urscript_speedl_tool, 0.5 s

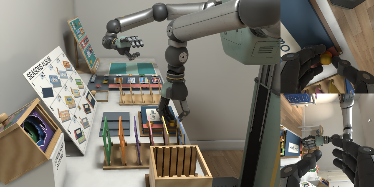R -13 242 1219, 62 1 -78, 1 -100 0, 20, tips 0 -20 145, 23 18 146, 0 18 147, -23 18 147. L 122 422 867, 0 100 0, 86 0 -51, 20, tips 0 17 144, 23 -12 145, 0 -21 147, -23 -14 146. Base. Camera 471, 0 35 94, 100 -1 0

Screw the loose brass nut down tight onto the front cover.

speedl(in_tool([0.000, 0.000, 0.000, 0.00, 0.00, 0.00]), a=5) # right
rq_move(215) # right
set_thumb([0.000, 0.000, 0.000]) # right
set_index([0.000, 0.000, 0.000]) # right
set_middle([0.000, 0.000, 0.000]) # right
set_ring([0.000, 0.000, 0.000]) # right
speedl(in_tool([-0.006, -0.003, 0.000, 0.00, -0.02, 2.24]), a=5) # left
rq_move(245) # left
set_thumb([0.000, 0.000, 0.000]) # left
set_index([0.000, 0.000, 0.000]) # left
set_middle([0.000, 0.002, 0.001]) # left
set_ring([0.000, 0.000, 0.000]) # left
set_base([0.000, 0.000, 0.000])
